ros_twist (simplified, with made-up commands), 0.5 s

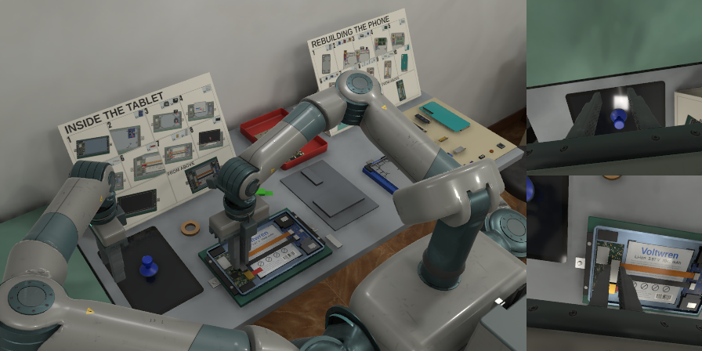R 462 117 34, 0 0 -100, 0 -100 0, 15. L 581 373 69, -1 0 -100, 100 0 -1, 50. Camera -208 574 1022, 59 -46 -66, -59 -81 3

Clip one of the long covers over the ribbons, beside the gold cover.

right_twist: {linear: {x: -0.001, y: 0.000, z: -0.016}, angular: {x: 0.00, y: 0.00, z: 0.00}}
right_gripper: {position: 0.000}
left_twist: {linear: {x: -0.001, y: 0.000, z: 0.001}, angular: {x: 0.00, y: 0.00, z: 0.00}}
left_gripper: {position: 0.050}
